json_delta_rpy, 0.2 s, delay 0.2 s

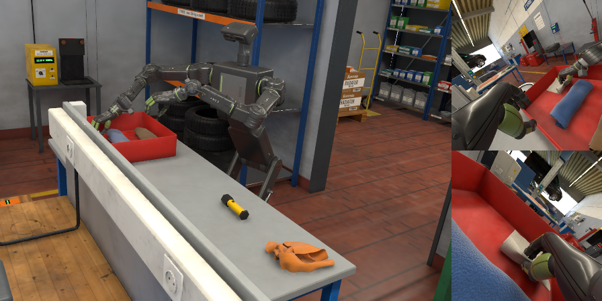R 593 -455 885, 31 -5 -95, 94 -14 31, 0, tips 16 44 122, 21 59 126, 4 59 125, -13 53 122, -27 55 109. L 562 -104 1089, 10 -41 -91, -63 68 -37, 32, tips 15 -23 124, 21 -70 125, 4 -70 126, -13 -71 122, -27 -73 109. Base. Camera 1971 1264 1670, -77 -53 -36, -59 81 8

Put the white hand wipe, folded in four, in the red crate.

{"right": {"position": {"x": -1.9, "y": 0.3, "z": -0.8}, "rotation": {"roll": 0.1, "pitch": 0.3, "yaw": -1.4}}}
